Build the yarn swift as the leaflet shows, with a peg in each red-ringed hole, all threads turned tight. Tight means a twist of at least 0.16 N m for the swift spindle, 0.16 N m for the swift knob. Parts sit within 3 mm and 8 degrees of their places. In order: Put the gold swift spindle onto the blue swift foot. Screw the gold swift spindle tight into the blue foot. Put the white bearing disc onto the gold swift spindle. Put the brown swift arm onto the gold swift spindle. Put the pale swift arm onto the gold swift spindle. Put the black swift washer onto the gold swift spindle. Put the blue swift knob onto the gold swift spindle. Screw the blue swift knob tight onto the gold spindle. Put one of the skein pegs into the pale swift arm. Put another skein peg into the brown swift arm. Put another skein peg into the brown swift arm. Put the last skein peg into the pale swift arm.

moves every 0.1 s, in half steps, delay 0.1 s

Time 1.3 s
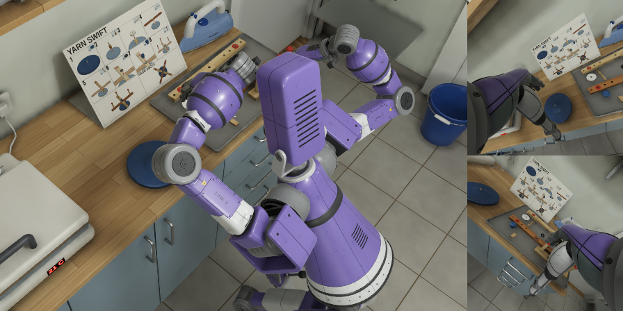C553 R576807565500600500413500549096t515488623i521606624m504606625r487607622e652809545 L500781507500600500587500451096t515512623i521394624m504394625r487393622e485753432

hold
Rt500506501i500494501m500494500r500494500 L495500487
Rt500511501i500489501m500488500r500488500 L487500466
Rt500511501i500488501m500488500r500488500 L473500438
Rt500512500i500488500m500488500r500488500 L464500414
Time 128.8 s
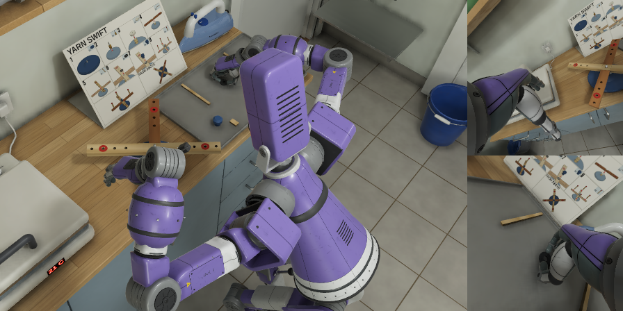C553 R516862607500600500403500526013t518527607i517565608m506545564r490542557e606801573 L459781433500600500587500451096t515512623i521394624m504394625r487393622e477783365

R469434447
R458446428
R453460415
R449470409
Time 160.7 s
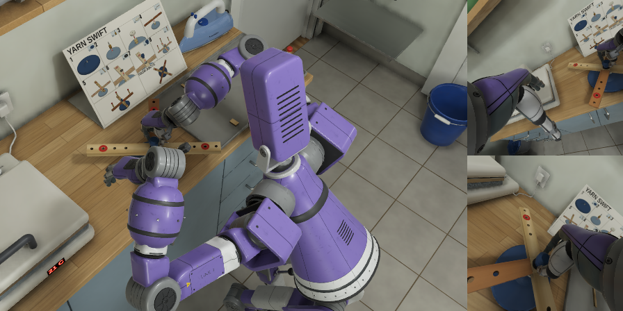C553 R462832509500600499423501563016t514525624i515568625m506545563r490542556e530776552 L459781433500600500587500451096t515512623i521394624m504394625r487393622e477783365

R498500499503618499500e439484407
R498500499501614498500e452476406
R498498499503576499500
Rt506518495
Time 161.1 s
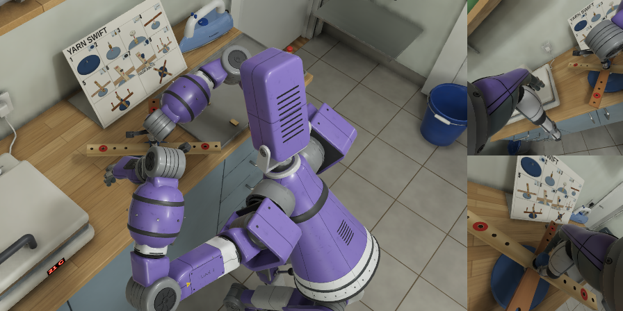C553 R461832509499600499486501599016t513525624i515568625m506545563r489543556e518772534 L459781433500600500587500451096t515512623i521394624m504394625r487393622e477783365

hold
hold
R500500500500500500500
hold
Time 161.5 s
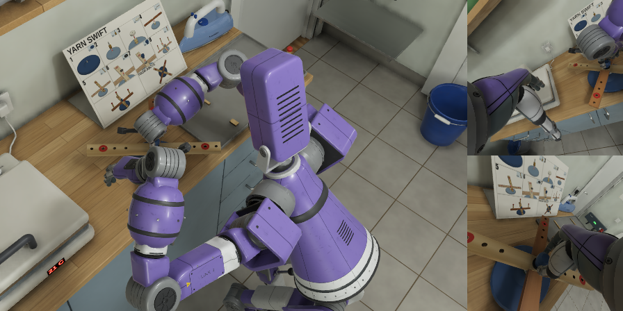C553 R462832509499600500509500600016t514525624i515568625m506545563r489543556e516772531 L459781433500600500587500451096t515512623i521394624m504394625r487393622e477783365

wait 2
Rt504516496i502485496
R498498499499496497500t502507499i501493499
R498498499499486497500t500499500i500501500
R498500499501470498500t500499500
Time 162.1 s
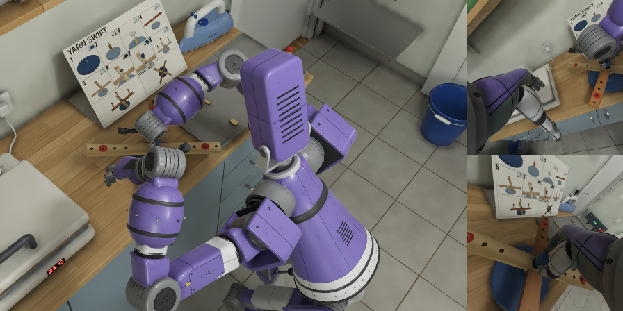C553 R462832509499600500509500600016t514525624i515568625m506545563r489543556e516772531 L459781433500600500587500451096t515512623i521394624m504394625r487393622e477783365

R498500499500436500500t500498500i500501500
R501500498498404499500t500498500i500501500e546484563
R503500499498388499500t500497500i500502500
R504500500500382500500t500498500i500502500
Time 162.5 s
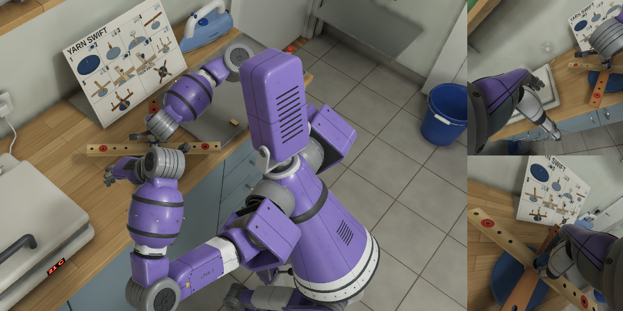C553 R461832509500600500466500594020t514522624i515571626m506545563r489543556e522770538 L459781433500600500587500451096t515512623i521394624m504394625r487393622e477783365

R502500501500382500500m500499502r500499502e571516585
R502500501498384499500m500499506r500499505
R502500501498388499500t501500500m500498507r501498507
R502502501497392501500m500500506r501498506e553544557
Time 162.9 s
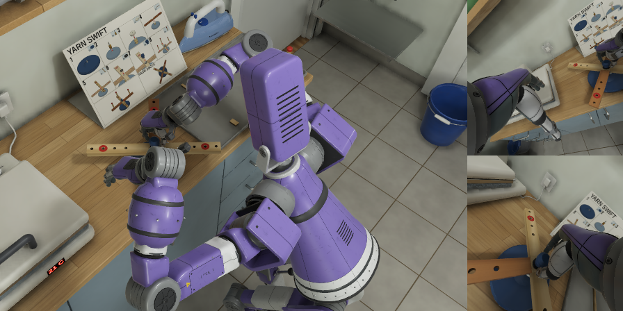C553 R462832509500600501411500546022t514521624i515572626m506544564r489542557e535772555 L459782433500600500587500451096t515512623i521394624m504394625r487393622e477783365

R499502502497398501500m500500505r500499505
R499500502497404501500m500501503r500500503
R499500502498406499500m500500502
R497500501498402499500m500501502r500500501e476580505
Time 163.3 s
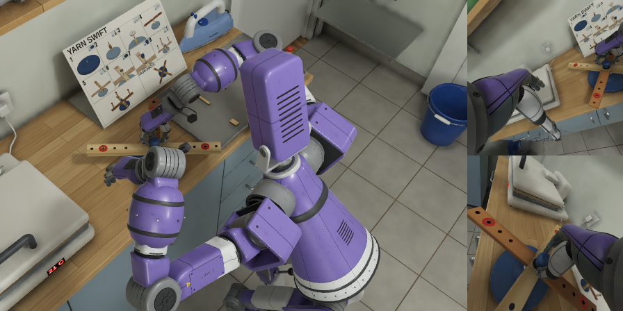C553 R462832509500600501407500464022t515521624i515573626m506543573r490540565e543781564 L459781433500600500587500451096t515512623i521394624m504394625r487393622e477783365

R497500501498398499500
R499504502498392499500
R500498500500384500500
R499502497501380498500e417518427
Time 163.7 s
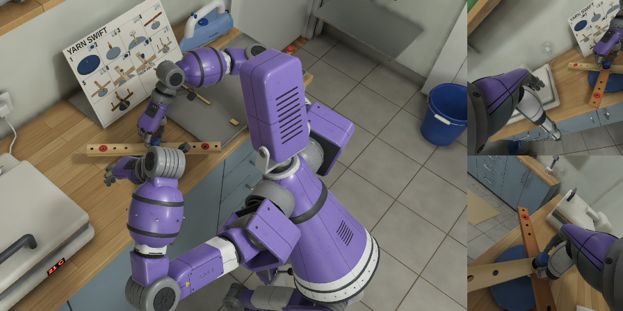C553 R462832510500600500445500417023t515521624i515573626m506544574r490540566e536795563 L459781433500600500587500451096t515512623i521394624m504394625r487393622e476784365

R499500497501388498500
R499500497499430497500
R503504499501472498500
R502500501
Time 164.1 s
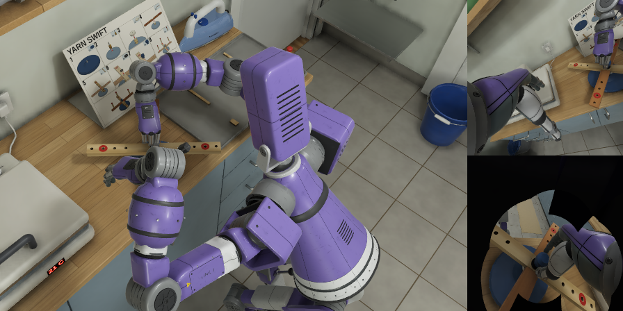C553 R461832509500600499524499403023t515521624i515573626m506544574r490540566e521798549 L459782432500600500587500451096t515512623i521394624m504394625r487393622e477783364

hold
Rt500503500i500497500
R500500500500502500500t500505500i500494500
R500500500500504500500t500505500
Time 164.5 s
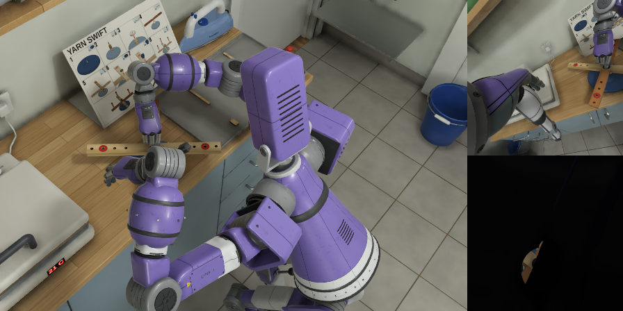C553 R462832509500600500526500403022t515521624i515572626m506544574r490540566e521797548 L459781433500600500587500451096t515512623i521394624m504394625r487393622e477783364

R500500500500506500500t500501500i500494500
R500502500500506500500t500504499i500495499
R500502500500510500500t501511497i501489497m500500497r500500498
R499500502500522500500t502518496i502484495r500500497e517494521
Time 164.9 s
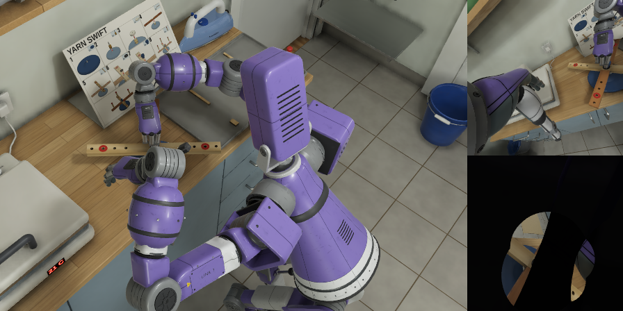C553 R462832509500600500522500403018t515523625i515569626m506544574r490540566e522798549 L459781433500600500587500451096t515512623i521394624m504394625r487393622e477783364

R499500502500558500500t502518496i502483495m500500497r500500497
R501500503500594500500m500500497r500500497
R501500503500612500500i503483495m500500497r500500497e580486567
R499500502500614500500m500500497r500500497
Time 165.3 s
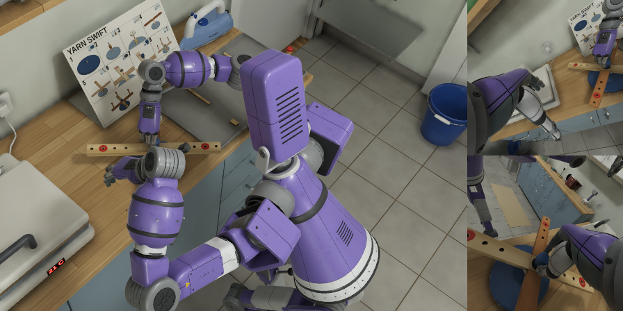C553 R462832509500600501484501401016t515525624i515568625m506544571r490540562e529797558 L459781433500600500587500450096t515512623i521394624m504394625r487393622e476784365

R500500500497608501500m500500497r500501497e561458536
R502500501499604502500
R502500501499598502500m500500497r500501497
R501500498499598502500
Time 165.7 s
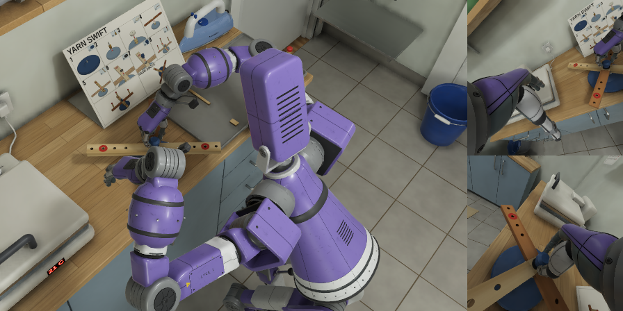C553 R462832509501600501419501441015t514526624i516568625m506544567r490541559e542789565 L459781433500600500587500451096t515512623i521394624m504394625r487393622e477783365

R501500498500600500500t504516496m500500497r500501498e481476483
R501502498500608500500
R500500500500614500500
R501500498502618501500e431466434
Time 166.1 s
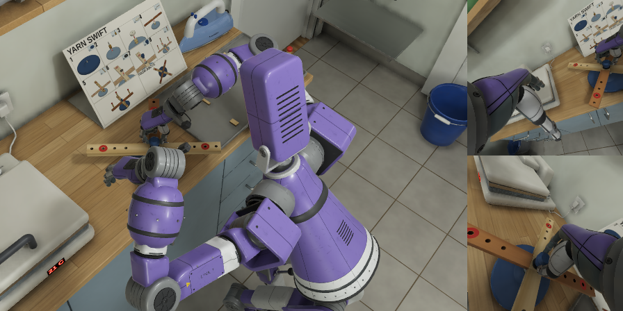C553 R462832509501600499400501510016t514526624i516568625m506544563r490542556e539783562 L459781433500600500587500451096t515512623i521394624m504394625r487393622e476783365

R501500498503618499500e429458420
R499500497503620499500
R499500497503618499500e432480408
R501502498503620499500e441472401
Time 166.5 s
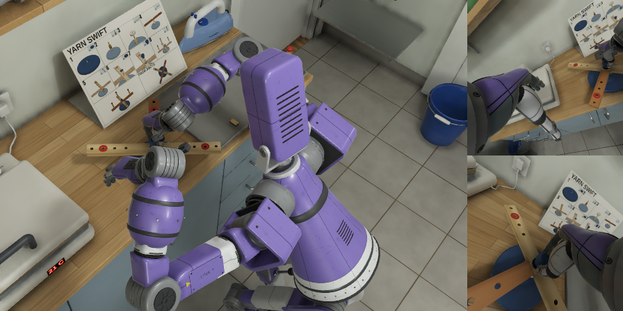C553 R462832509500600499440501580016t515525624i516568625m506544563r490542556e525776548 L459781433500600500587500451096t515512623i521394624m504394625r487393622e477783365

R501500498503608499500e456464403
R501500498503568499500
hold
hold
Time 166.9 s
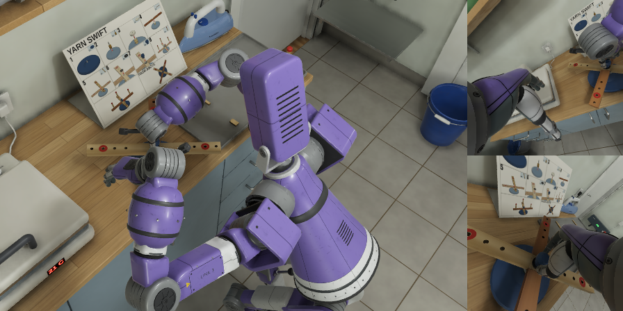C553 R462832509500600499505501600016t515526624i516568625m506544563r490542556e517771531 L459782433500600500587500451096t515512623i521394624m504394625r487393622e477783365

hold
R499500497502498501500t502512497i501487497m500501500r500501500
R499500497500494500500t500503499i500496499m500501500r500501500e503490497
R500500500500486500500t500499500i500501500m500499500r500499500e505490502
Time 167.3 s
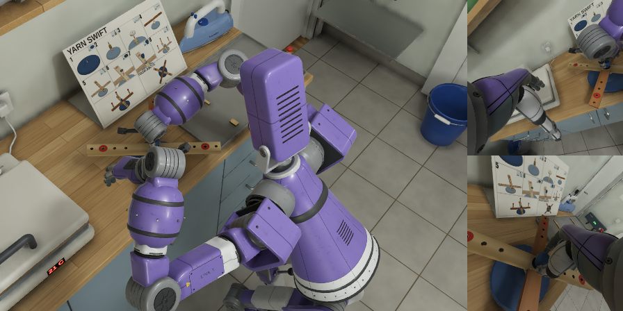C553 R462832509500600500509500600016t515525624i516568625m506544563r490542556e516771531 L459781433500600500587500451096t515512623i521394624m504394625r487393622e477783365

R500500500500470500500t500498500m500499500r500499500
R500500500500438500500t500498500i501501500
R500500500500406500500t500497500i501501500e546486563
R502500501500386500500t500497500i501502500
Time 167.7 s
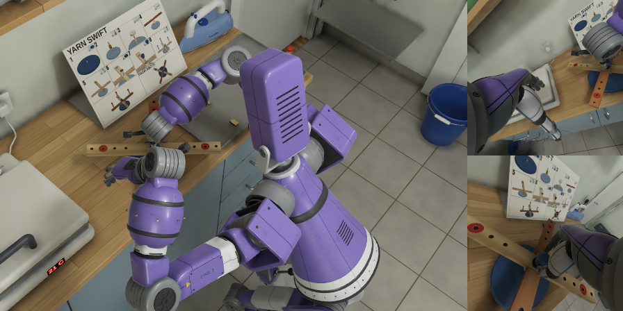C553 R462832509500600500485500599019t515523624i516571626m506544563r490542556e519769534 L459782433500600500587500451096t515512623i521394624m504394625r487393622e477783365

R502498501498384499500i500502500e567504585
R501500503498382499500m500500501
R501500503497386501500i499500500m500500505r500499505e571528580
R501500503497388501500m500500506
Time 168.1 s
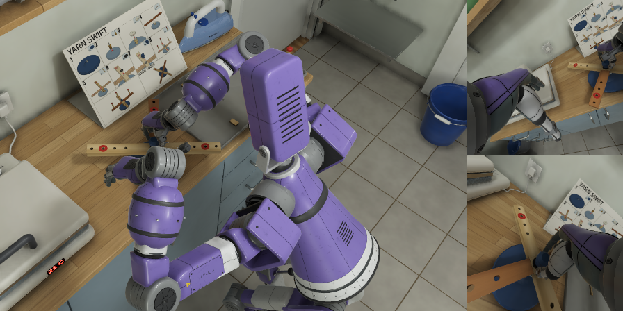C553 R462832509501600500417501555023t515521624i516573626m506544563r490542556e532770551 L459781433500600500587500451096t515512623i521394624m504394625r487393622e477783365

R499500502497394501500m500500506r500499505
R499500502497398501500m500500506r500499505
R497500503497406501500m500500504e519540526
R497500503497410501500e498552514
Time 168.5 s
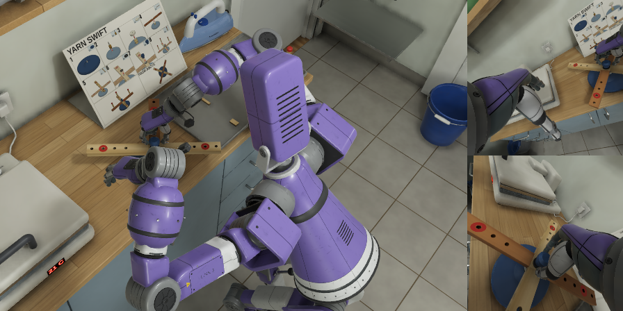C553 R462832509501600501402501480023t515521624i516573626m506544571r490540562e543778563 L459781433500600500587500451096t515512623i521394624m504394625r487393622e476783365

R497500501498406499500m500500501r500500501e476586509
R499502502500402500500m500500501r500500501
R499502502500394500500r500500501
R498502499500388500500
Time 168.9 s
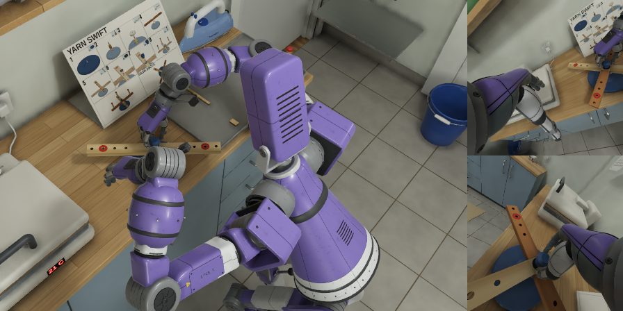C553 R462832510500600500437500423023t515521624i516573626m506543573r490540565e540792564 L459781433500600500587500451096t515512623i521394624m504394625r487393622e477783365

R499500497499384497500e415516431
R499500497501388498500
R499498497500424500500
R501498498500468500500
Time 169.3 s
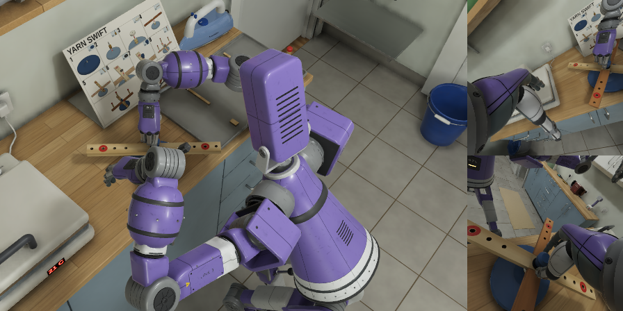C553 R462832510500600500512500401023t515521624i516573626m506544574r490540566e524797552 L459782433500600500587500451096t515512623i521394624m504394625r487393622e476784365

R502500501503494499500
hold
Rt500502500i500497500
R500502500500502500500t500505500i500494500
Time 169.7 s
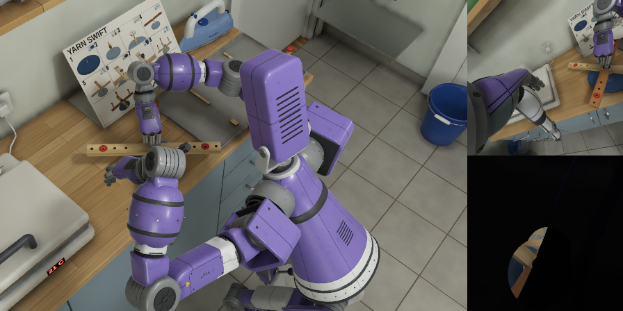C553 R462832509500600500526500404023t515521624i516573626m506544574r490540566e521797549 L459781433500600500587500451096t515512623i521394624m504394625r487393622e476784365

R499500502500504500500i499494500
R499500502500506500500t499500500i499494500
R500500500500506500500t500503500i500495499
R500500500500510500500t501510498i502489497m500500498r500501498
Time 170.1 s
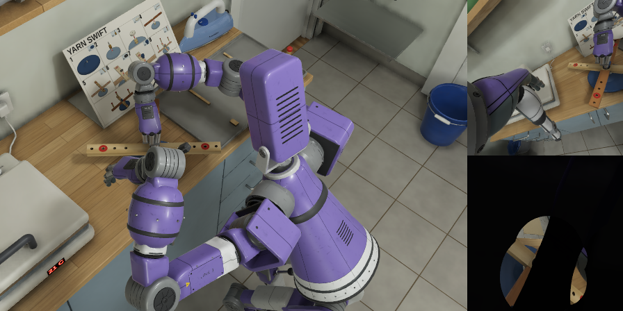C553 R462832509500600500525500403018t515523624i515570626m506544574r490540566e521797549 L459781433500600500587500451096t515512623i521394624m504394625r487393622e476784365

R499500502500520500500t502517496i503483495m500500497r500500497e517496516
R499500502500554500500t502517495i502482494m500500497r500500497
R499502502500592500500t502518495i502481494m500500497r500500497e567492565
R501500503500612500500m500500497r500500497
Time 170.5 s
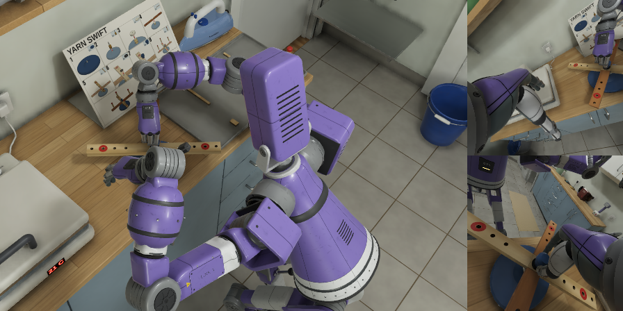C553 R462832509500600500513500401016t515524624i516568626m506544571r490540563e525797553 L459781433500600500587500451096t515512623i521394624m504394625r487393622e477783364

R501500503500612500500m500500497r500500497
R499500502499608502500m500500497r500501497e563446535
R502500501499600502500
R502500501499594502500t501517496m500500497r500501498
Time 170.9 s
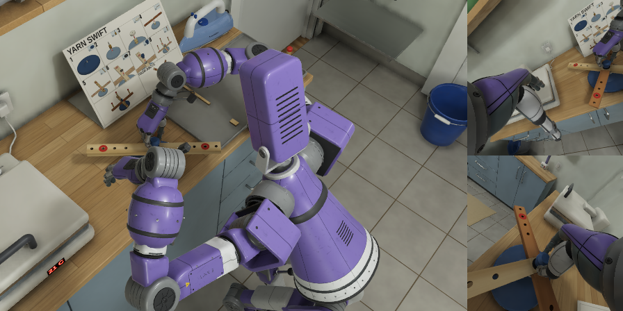C553 R462832509501600501440501420016t515525624i515568625m507544568r490540560e540791564 L459781433500600500587500451096t515512623i521394624m504394625r487393622e476783365

R502500501499592502500
R502500501500596500500m500501497r500501498e489474486
R500500500500604500500
R500500500500614500500
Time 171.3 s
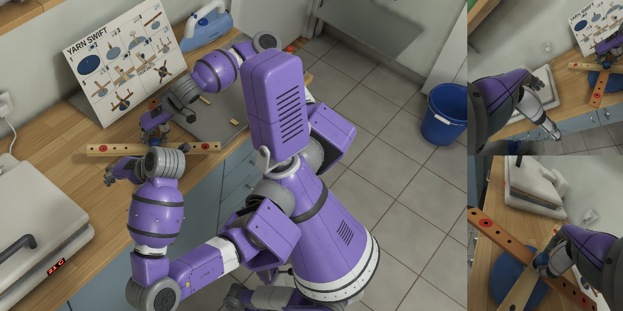C553 R462832509500600500401500484016t515525624i515568626m507544564r490542557e542781564 L459781433500600500587500451096t515512623i521394624m504394625r487393622e477783365

R500500500502616501500
R500500500502616501500
R500500500503620499500e428468412
R501500498503620499500
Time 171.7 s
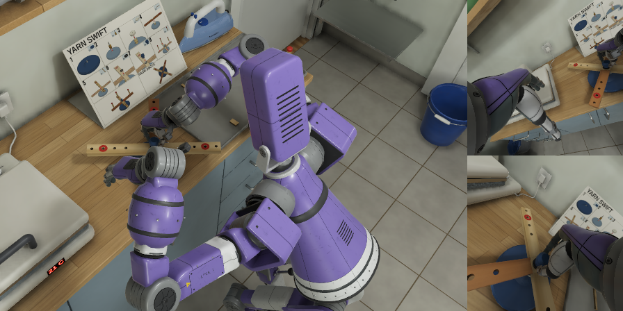C553 R462832509500600499421501561016t515525624i515568625m507545563r490542556e530777553 L459781433500600500587500451096t515512623i521394624m504394625r487393622e477783365

R501500498503618499500e438486408
R501500498503614499500e453482411
R503500499503580499500e469484433
R501500498503536499500
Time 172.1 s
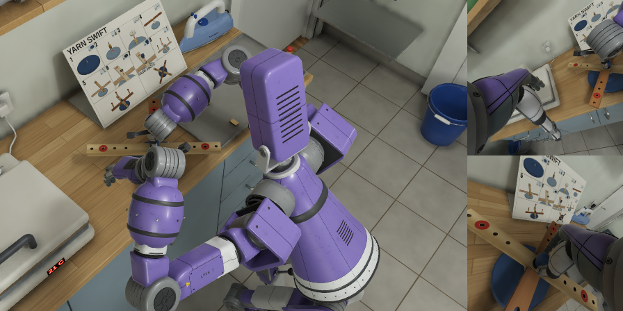C553 R462832509500600499493501600016t514525624i515568625m507545563r490543556e518772534 L459781433500600500587500451096t515512623i521394624m504394625r487393622e476783365

hold
hold
R501500498
hold
Rt502510498i501489498
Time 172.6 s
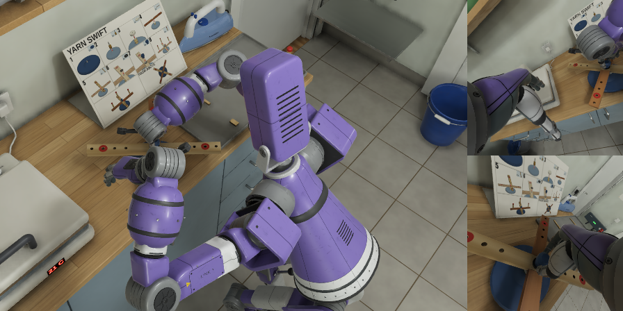C553 R462832509500600500509500600016t515525624i515568625m507545563r490542556e516772531 L459781433500600500587500451096t515512623i521394624m504394625r487393622e477783365

R501500498500498500500t500502500i500498500
R501500498500492500500t500499500i500501500
R500500500500482500500t499498500i500501500
R502500501500462500500t499498500i500501500
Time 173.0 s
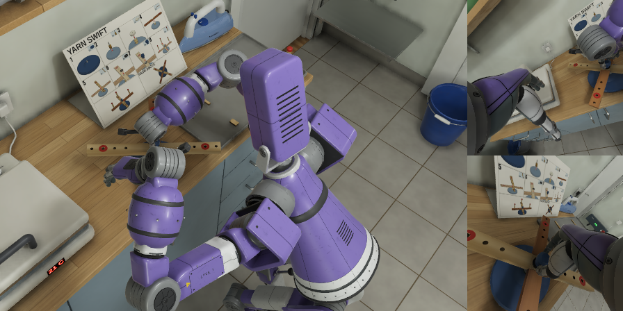C553 R462832509500600500507500600018t515524624i515570626m507545563r490542556e516772531 L459781433500600500587500451096t515512623i521394624m504394625r487393622e477783365

R502500501498426499500t500497500i501501500e537484550
R500500500498398499500t500497500i500502500
R502500501499388502500i500502499e562496581
R502500501499382502500m500499503r500499503
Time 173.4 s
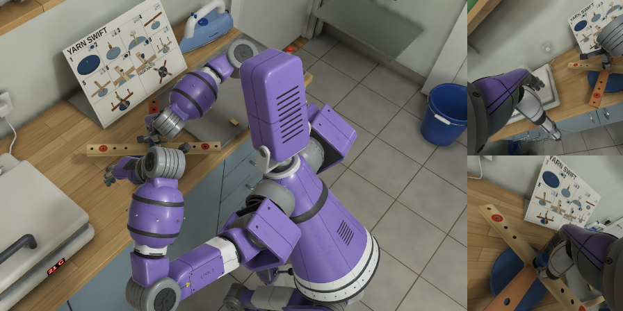C553 R462832509501600500450500587023t514521624i515572626m507545563r490542556e523769540 L459781433500600500587500451096t515512623i521394624m504394625r487393622e477783365

R501498503500384500500m500499507r500499505e570520582
R499500502498384499500t501500500m500498507r500499505
R499500502497390501500m500500506r500499506e563538566
R499500502497394501500m500500505r500499505
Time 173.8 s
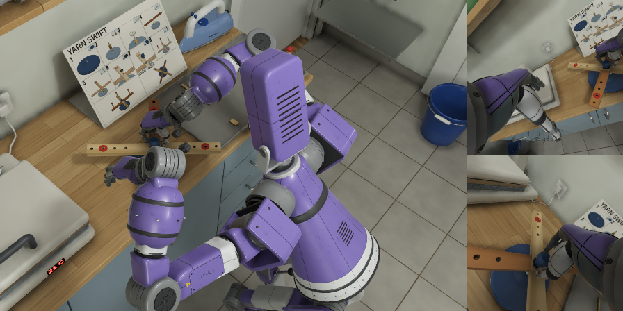C553 R462832509501600501405501530023t514520624i515573625m507543569r490541560e537773557 L459781433500600500587500451096t515512623i521394624m504394625r487393622e477783365

R499500502497400501500
R498500504498404499500
R497500503498406499500r500500501e492570514
R497500501498402499500
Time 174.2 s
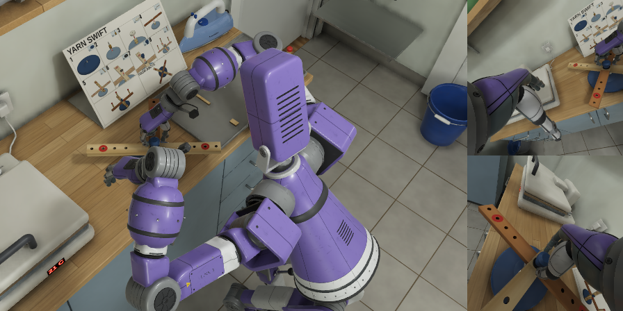C553 R462832510500600501413501451023t515520624i515574625m507543574r490540565e543782565 L459781433500600500587500451096t515512623i521394624m504394625r487393622e477783365

R499502502498398499500
R498502499500392500500
R498502499500386500500
R498500499500380500500
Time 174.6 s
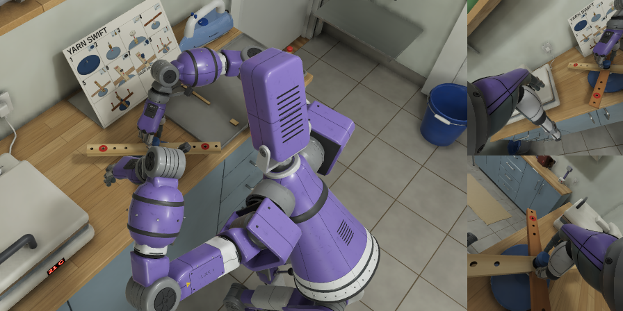C553 R462832510500600500470500405023t515520624i515574625m507543574r490540566e535795562 L459781433500600500587500451096t515512623i521394624m504394625r487393622e477783365

R499500497500400500500
R502500496501444498500
R502500501503482499500
R501500503
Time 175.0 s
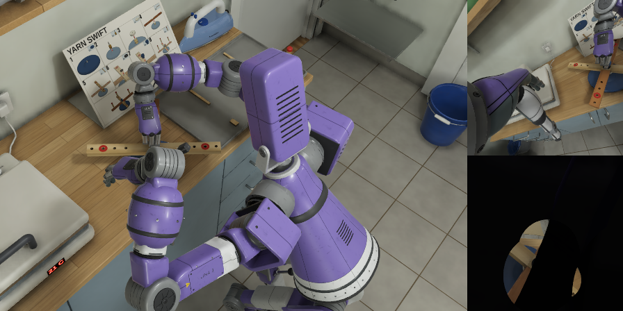C553 R462832509500600499525499403023t515520624i515574625m507543574r490540566e521798549 L459782433500600500587500451096t515512623i521394624m504394625r487393622e477783365

hold
Rt500504500i500497500
R500500500500502500500t500505500i500496500
R500500500500504500500t500505500
